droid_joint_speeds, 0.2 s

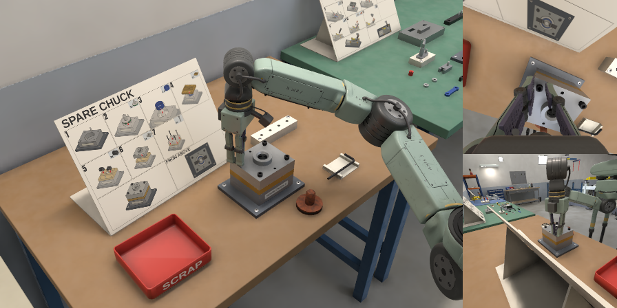R joints 29 107 -75 74 -77 109 -154, 788 98 116, 0 0 -100, 40 -92 0, 21. Torso joints 564. Base. Camera 81 730 880, 59 -51 -63, -66 -75 -1

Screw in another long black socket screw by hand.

[0.00, 0.00, 0.00, 0.00, 0.00, 0.00, -0.01, 1.00, 0.000, 0.000, 0.000, 0.00]
